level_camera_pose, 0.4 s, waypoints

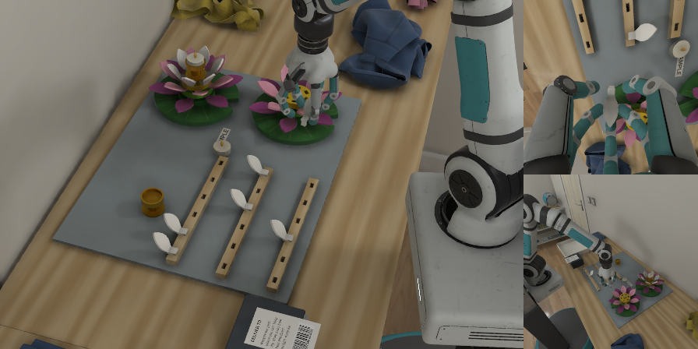R 128 1099 1301, 2 100 -2, -15 2 99, 41, tips 0 -41 147, 39 -13 146, 11 14 147, -15 22 147, -17 -6 147. Base. Camera 1246, 2 71 71, 100 -3 0
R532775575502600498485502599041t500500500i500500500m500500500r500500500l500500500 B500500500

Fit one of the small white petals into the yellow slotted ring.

R533775588504600498567499574026m489490492l512507494
